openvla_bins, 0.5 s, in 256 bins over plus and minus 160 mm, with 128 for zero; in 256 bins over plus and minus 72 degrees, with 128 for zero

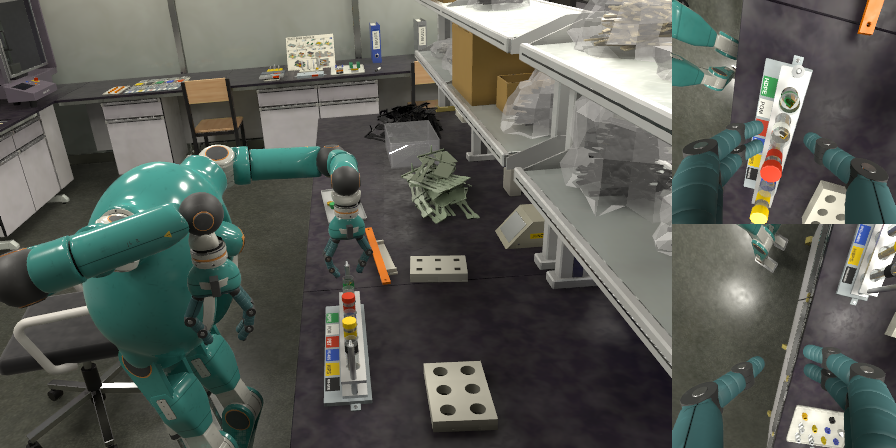R -201 196 1059, 8 91 41, 96 -18 21, 42, tips 0 -30 146, 12 29 146, -12 29 147. L 30 113 1493, 3 92 38, 98 -10 16, 44, tips 0 30 145, 12 -30 147, -12 -30 146. Base. Camera 1702, -8 -91 -42

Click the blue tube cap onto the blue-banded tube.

128 128 128 128 128 128 85 128 128 128 128 128 128 128 128 128 126 96 218 129 128 127 91 128 128 128 128 128 128 128 128 128 128 128 128
